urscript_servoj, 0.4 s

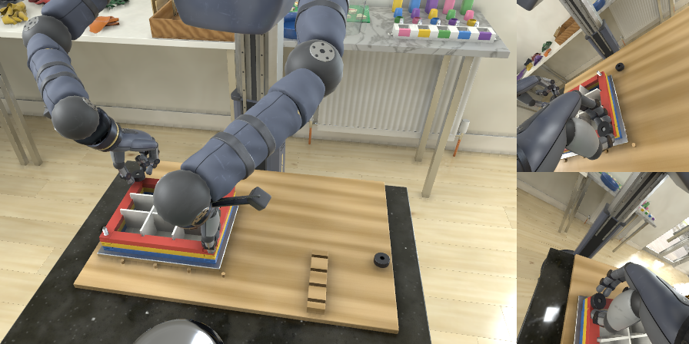R joints 60 16 -76 72 95 -101 -114, 445 -55 80, 0 0 -100, -98 19 0, 29, tips 15 25 124, 23 69 126, 6 69 126, -10 40 66, -21 39 59. L joints 66 15 -70 37 92 -106 -133, 557 175 78, 0 1 -100, 90 43 0, 18, tips 17 -30 124, 24 -61 125, 6 -64 125, -10 -42 56, -22 -42 51. Torso joints 874. Base. Camera 994 453 635, -72 -30 -62, -37 93 -2
servoj([1.0483, 0.2860, -1.3228, 1.2581, 1.6578, -1.7701, -1.9853]) # right
rq_move(177) # right
set_thumb([0.015, 0.025, 0.124]) # right
set_index([0.023, 0.069, 0.126]) # right
set_middle([0.006, 0.069, 0.126]) # right
set_ring([-0.010, 0.040, 0.066]) # right
set_little([-0.021, 0.039, 0.059]) # right
servoj([1.1517, 0.2588, -1.2208, 0.6435, 1.6013, -1.8433, -2.3199]) # left
rq_move(207) # left
set_thumb([0.017, -0.030, 0.124]) # left
set_index([0.024, -0.061, 0.125]) # left
set_middle([0.006, -0.064, 0.125]) # left
set_ring([-0.010, -0.042, 0.056]) # left
set_little([-0.022, -0.042, 0.051]) # left
set_torso([0.874])
set_base([0.000, 0.000, 0.0000])

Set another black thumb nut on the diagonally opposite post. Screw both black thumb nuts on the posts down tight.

servoj([1.0464, 0.2927, -1.3220, 1.2589, 1.6577, -1.7699, -1.9918]) # right
set_thumb([0.014, 0.024, 0.124]) # right
set_index([0.023, 0.068, 0.125]) # right
servoj([1.1547, 0.2422, -1.2232, 0.6284, 1.6020, -1.8425, -2.3230]) # left
rq_move(247) # left
set_thumb([0.013, -0.056, 0.113]) # left
set_index([0.022, -0.052, 0.121]) # left
set_middle([0.005, -0.052, 0.120]) # left
set_little([-0.021, -0.042, 0.051]) # left
set_base([0.000, 0.000, 0.0003])
